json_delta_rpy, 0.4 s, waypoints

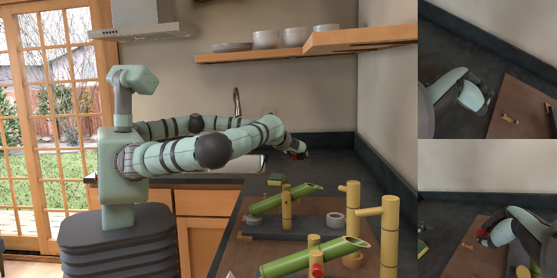R 581 -231 235, 27 74 -61, 87 -46 -17, 15, tips 13 24 104, 17 51 105, 4 53 105. L 705 -1 158, -7 -85 -53, -92 -15 36, 0, tips 18 -37 67, 15 -39 104, 5 -37 63. Base. Camera -39 -1322 538, 28 94 -18, 95 -29 -6

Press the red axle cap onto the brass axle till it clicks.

{"right": {"position": {"x": -0.6, "y": -1.9, "z": 0.0}, "rotation": {"roll": -0.2, "pitch": 0.1, "yaw": 0.0}, "grip": 0.02, "thumb": {"thumb_x": 0.7, "thumb_y": 9.0, "thumb_z": -2.2}, "index": {"index_x": -0.3, "index_y": -5.2, "index_z": -1.7}, "middle": {"middle_x": -0.2, "middle_y": -4.1, "middle_z": -1.5}}, "left": {"position": {"x": -0.1, "y": -0.9, "z": -0.4}, "rotation": {"roll": 0.1, "pitch": 0.0, "yaw": 0.0}, "thumb": {"thumb_x": 0.0, "thumb_y": -0.2, "thumb_z": -0.1}, "index": {"index_x": -0.6, "index_y": -1.3, "index_z": 0.3}, "middle": {"middle_x": 0.0, "middle_y": 0.0, "middle_z": -0.1}}, "base": {"forward": -72.6, "left": -92.3, "turn_left": 0.1}}
